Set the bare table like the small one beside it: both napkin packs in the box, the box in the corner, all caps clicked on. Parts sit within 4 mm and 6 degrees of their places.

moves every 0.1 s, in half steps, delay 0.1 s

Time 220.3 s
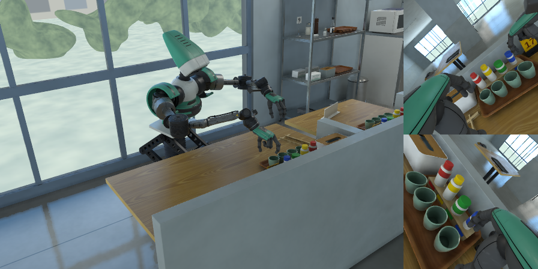C523 R569701664508600498589492455070t515504625i524589626m506589625r490540565l478539560e462658655 L593680727517595474452531582069t515496624i524411625m507411625r490460566l479461559e561661842

R435436475
R433438476
R436440476
R450450481
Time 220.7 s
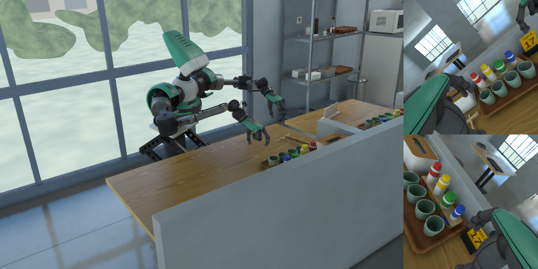C523 R555687659508600498589492455070t515504625i524589626m506589625r490540566l478539560e448654651 L593680727517595474452531582069t515496624i524411625m507411625r490460566l479461559e561661842

R463464486
R481482492
hold
hold
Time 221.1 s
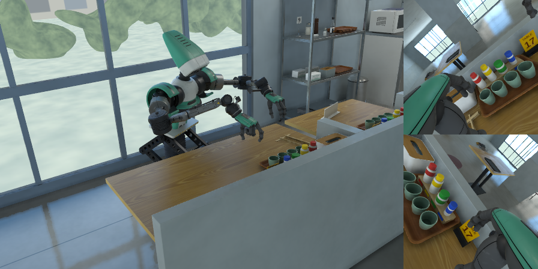C523 R548681656507600499589493455070t515504625i524589626m506589625r490540566l478539560e441651650 L593680727517595474452531582069t515496624i524411625m507411625r490460566l479461559e561661842

hold
hold
hold
hold
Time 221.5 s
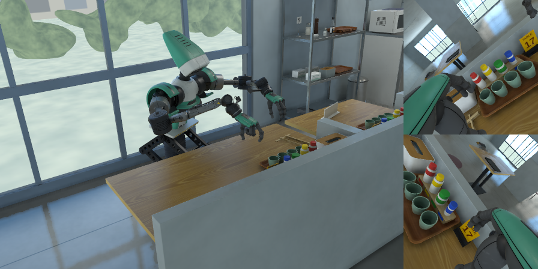C523 R549681656507600499589493455070t515504625i524589626m506589625r490540566l478539560e441651649 L593680727517595474452531582069t515496624i524411625m507411625r490460566l479461559e561661842

hold
hold
hold
hold
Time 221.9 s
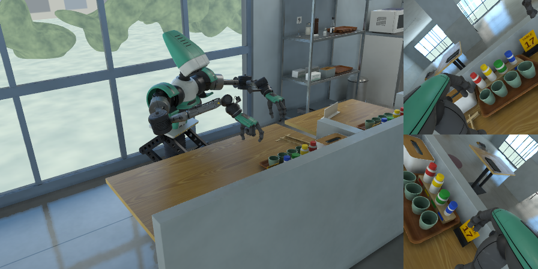C523 R549681656507600499589493455070t515504625i524589626m506589625r490540566l478539560e441651650 L593680727517595474452531582069t515496624i524411625m507411625r490460566l479461559e561661842

done
